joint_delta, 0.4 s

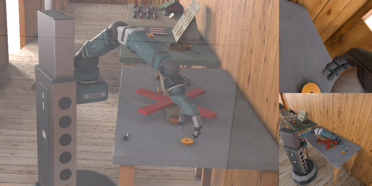R joints 85 51 56 37 0, 143 -746 865, 0 0 -100, 9 -100 0, 58, tips 15 10 124, 21 83 125, 4 83 125. Torso joints 471. Base. Camera -757 -1937 1509, 47 82 -32, 87 -49 5

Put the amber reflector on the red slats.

R500504504492500500t500500500i500500500m500500500 B500500500
